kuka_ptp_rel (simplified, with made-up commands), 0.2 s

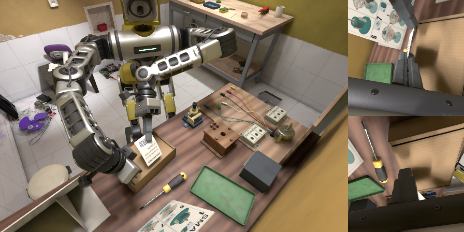R joints 98 15 -103 34 -54 96 -101, 578 -139 118, -20 33 -92, -86 -51 0, 0. L joints 111 5 -106 104 -129 73 39, 499 -81 157, 79 -16 -59, -60 -37 -71, 0. Torso joints 217. Base. Camera 864 -108 647, -65 20 -73, 28 96 2

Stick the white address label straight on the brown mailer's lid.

R: PTP_REL {A1 -0.31, A2 -1.40, A3 -0.01, A4 -3.15, A5 -0.09, A6 0.96, A7 -1.43}
L: PTP_REL {A1 -0.22, A2 -1.68, A3 0.38, A4 -0.90, A5 0.19, A6 0.72, A7 0.44}
L: GRIP(0.0)
